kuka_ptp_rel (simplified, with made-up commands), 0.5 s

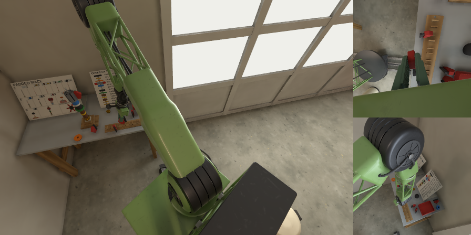R joints 11 59 121 92 20 -1, 729 -42 157, 7 34 -94, 98 -20 0, 15. Torso joints 873. Base. Camera -7 143 1066, 43 -42 -80, -70 -71 0

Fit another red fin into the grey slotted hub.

PTP_REL {A1 -3.73, A2 -3.65, A3 -5.12, A4 -36.19, A5 4.03, A6 19.59}
GRIP(7.8)
